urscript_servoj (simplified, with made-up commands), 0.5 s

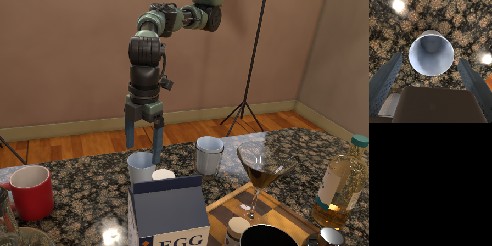R joints -6 95 -101 39 -78 86 -137, 591 248 1031, 0 0 -100, 2 -100 0, 80. Torso joints 648. Camera 1012 699 1441, -70 -55 -47, -65 75 9
servoj([-0.1017, 1.6515, -1.7684, 0.6847, -1.3667, 1.5088, -2.3864])
rq_move(0)
set_torso([0.648])

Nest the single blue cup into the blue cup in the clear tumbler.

servoj([-0.0930, 1.6368, -1.7734, 0.6996, -1.3737, 1.4899, -2.3809])
